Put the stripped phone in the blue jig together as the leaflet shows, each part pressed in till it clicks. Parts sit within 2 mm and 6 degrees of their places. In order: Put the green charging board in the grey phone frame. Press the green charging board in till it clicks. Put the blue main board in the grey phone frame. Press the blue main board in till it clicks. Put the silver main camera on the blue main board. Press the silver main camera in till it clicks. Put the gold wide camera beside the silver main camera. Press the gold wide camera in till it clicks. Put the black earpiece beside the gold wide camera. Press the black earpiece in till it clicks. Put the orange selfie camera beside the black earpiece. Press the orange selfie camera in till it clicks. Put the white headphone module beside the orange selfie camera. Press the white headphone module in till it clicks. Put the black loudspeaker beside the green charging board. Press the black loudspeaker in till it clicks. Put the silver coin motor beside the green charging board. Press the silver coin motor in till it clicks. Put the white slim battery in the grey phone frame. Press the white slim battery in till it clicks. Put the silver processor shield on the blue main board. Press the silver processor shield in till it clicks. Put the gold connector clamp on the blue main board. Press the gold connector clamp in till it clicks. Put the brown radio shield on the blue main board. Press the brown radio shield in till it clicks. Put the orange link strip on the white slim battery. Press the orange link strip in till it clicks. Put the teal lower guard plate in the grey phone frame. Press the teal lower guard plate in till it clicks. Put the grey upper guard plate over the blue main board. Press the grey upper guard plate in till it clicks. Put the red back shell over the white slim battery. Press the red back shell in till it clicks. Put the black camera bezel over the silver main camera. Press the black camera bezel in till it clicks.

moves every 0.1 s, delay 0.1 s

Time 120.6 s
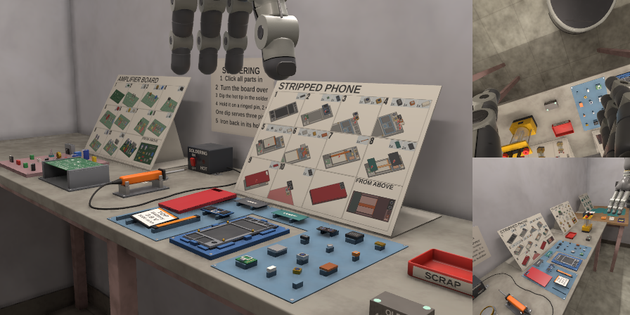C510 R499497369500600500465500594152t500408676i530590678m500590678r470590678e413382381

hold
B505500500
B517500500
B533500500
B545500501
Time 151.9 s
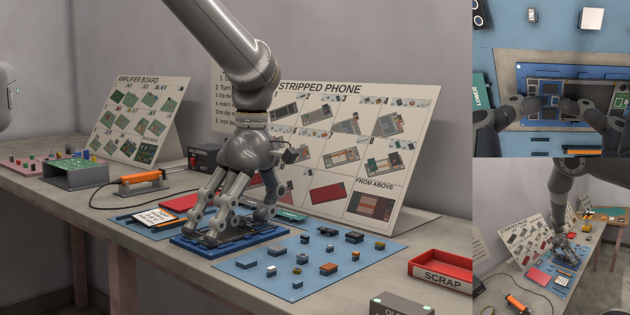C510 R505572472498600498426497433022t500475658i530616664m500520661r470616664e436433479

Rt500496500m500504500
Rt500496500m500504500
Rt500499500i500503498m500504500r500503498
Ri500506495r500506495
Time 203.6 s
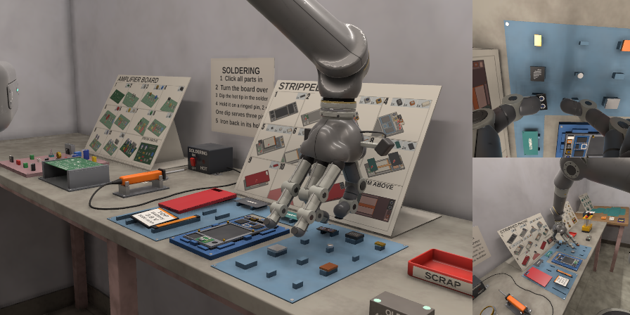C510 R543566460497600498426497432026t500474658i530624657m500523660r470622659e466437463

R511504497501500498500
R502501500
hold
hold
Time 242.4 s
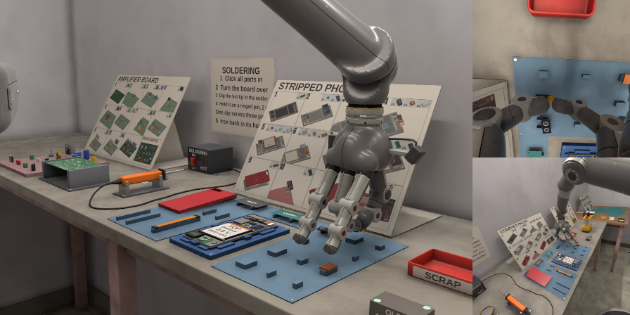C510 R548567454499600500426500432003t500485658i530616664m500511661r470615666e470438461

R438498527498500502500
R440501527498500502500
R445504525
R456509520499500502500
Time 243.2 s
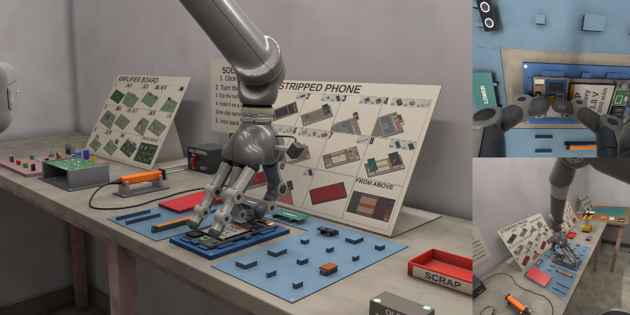C510 R506570473496600497426495432003t500485658i530616664m500511661r470614666e442428474

hold
R500501500500499500500
R500503500
R500503500
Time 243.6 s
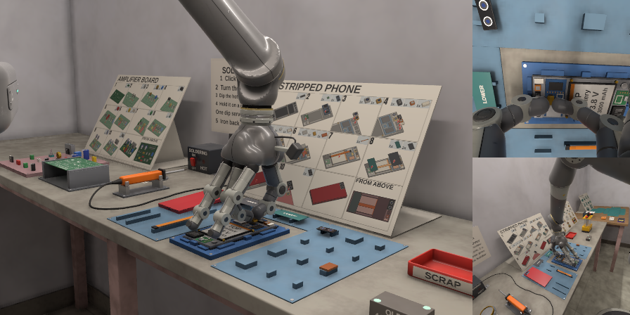C510 R506570473496600497427495432003t500485658i530616664m500511661r470614666e442428474

Rt500501500m500498499r500504497
Rm500499500r500502499
R500500500t500499500m500501500r500501500
Rt500497500m500502500r500499501
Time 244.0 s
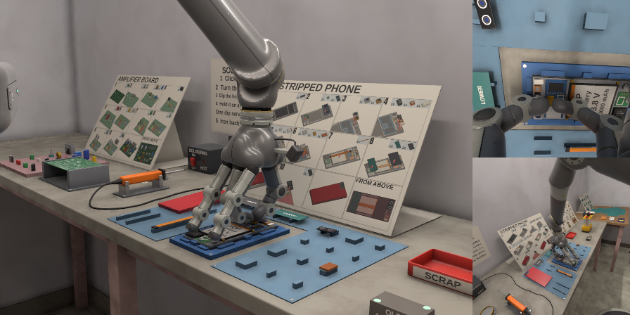C510 R506571473496600497427495432003t500485658i530616664m500511661r470615665e442429474

Rt500496500m500504500
Rt500495500m500505500
hold
Rt500497500m500502500
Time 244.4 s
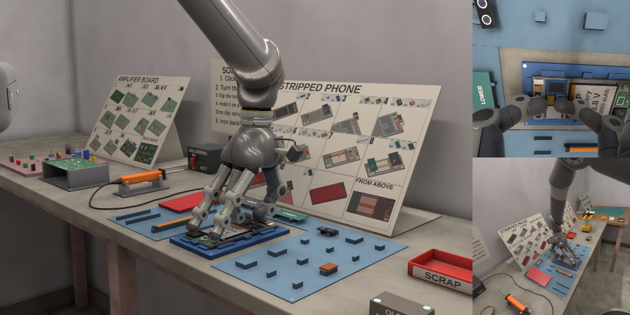C510 R506571473496600497427495432009t500482658i530616664m500514661r470614666e442429474

Rt500498500
R500496499
R499492498499500501500t500500501i500501499m500501500r500501499
R494494494498500502500t500501500i500505496r500506495
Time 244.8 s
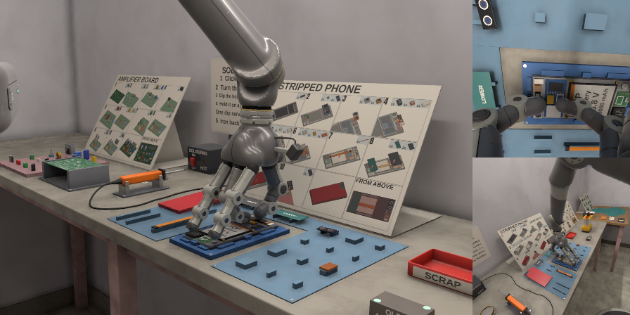C510 R506570473496600497427495432013t500480658i530616664m500516661r470614666e442428474

R489500490497500504500t500502500i500507494m500500499r500508493
R492506492497500503500i500507494r500508493
R497509497r500506495
R500511500i500503498
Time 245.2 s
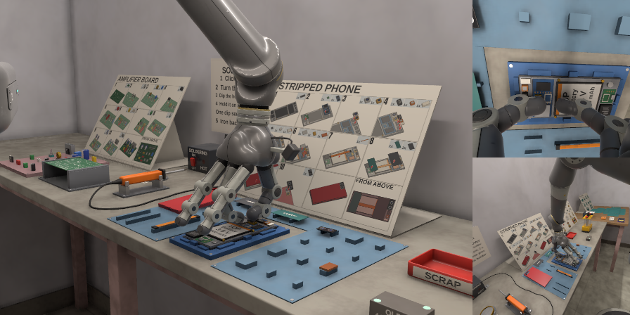C510 R503570470492599493427490432012t500481658i530622659m500516660r470622659e441428475

R499513499
R498512498t500498503
Rt500497505
R497509498t500496506
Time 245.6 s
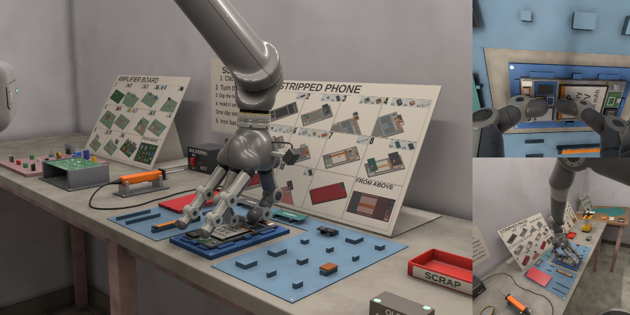C510 R504572470493600494427491432009t500484654i530625657m500516659r470625657e442430475

Rm500501501
R497507498t500489507m500507501
R497498498t500485507m500510501
R499489497t500483507m500511501
R508486489500500500500t500485506m500504500
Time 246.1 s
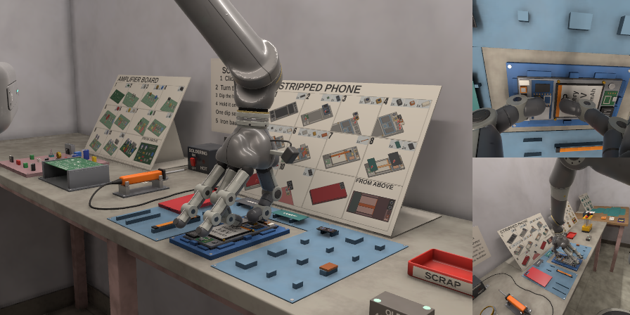C510 R503571470493600493427490432018t500480656i530624657m500521660r470624657e442429475

R516487477501500499500t500496501
R524490464502500499500t500503498m500498500
R530493455502500499500t500506497
R534496450502500498500
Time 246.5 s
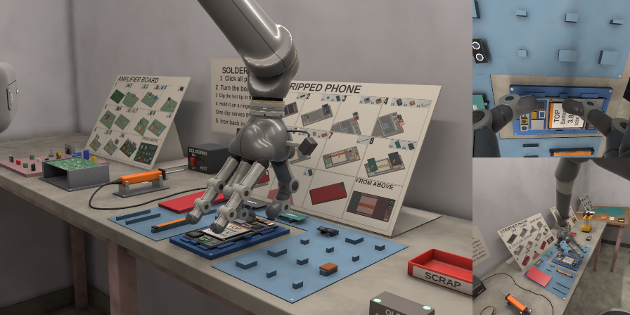C510 R511565458494600495427492432032t500470660i530624657m500525660r470624657e446424470

R536499448502500497500
R534502449502500497500
R532505453502500497500t500501499
R525509463502500498500
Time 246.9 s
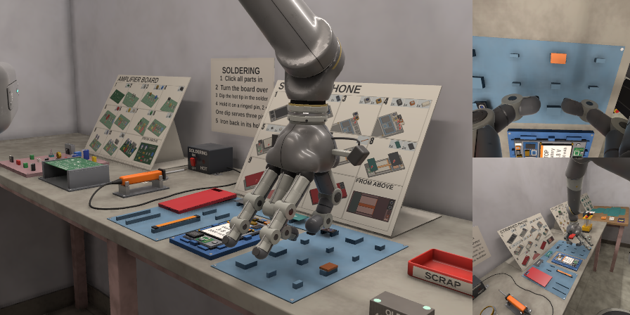C510 R526565435498600498427497431028t500473658i530624657m500524660r470624657e462423458

R518511473
R510507486
R502502496500501499500
hold
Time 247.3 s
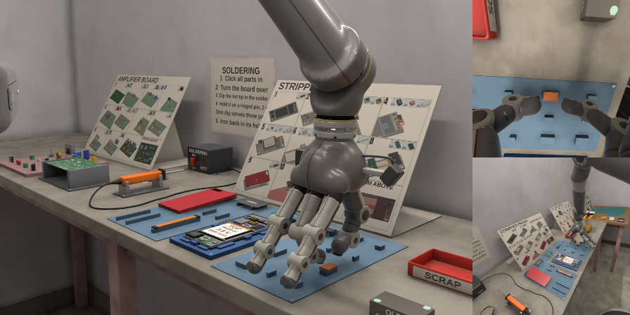C510 R533569425499600500427499432027t500474658i530624657m500524660r470624657e472427450

hold
R500505500500499500500t500499500
R500510500t500501500i500499501m500498499r500499501
R500509500t500502500i500500499m500498500r500500499
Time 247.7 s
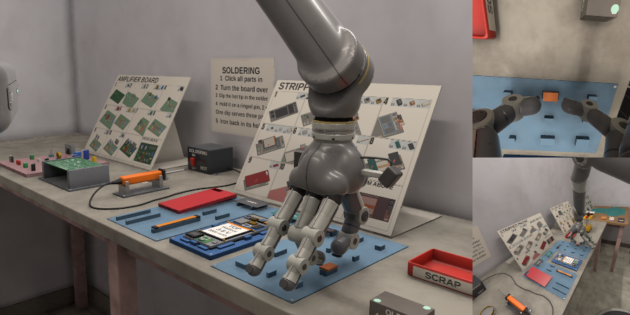C510 R533570425499600500427500431027t500474658i530624657m500524660r470624657e472427450

R500506501t500501500i500499501m500498499r500499501
Ri500497502r500498502
Ri500502498m500499500r500502498
R500500499t500501500i500500499m500499500r500501499
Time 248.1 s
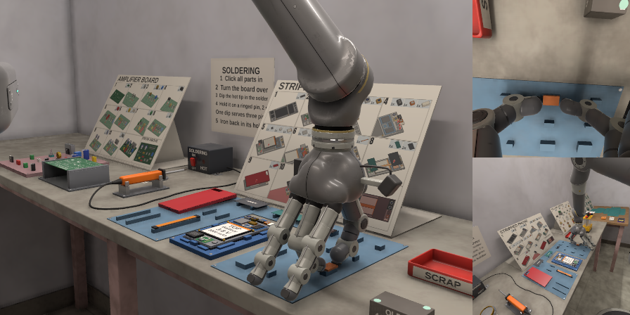C510 R533573426499600500427500431024t500475658i530621660m500522659r470622660e474429450

Rt500505500i500503497m500496501r500503497
hold
Rm500495500
Rt500504500m500495500
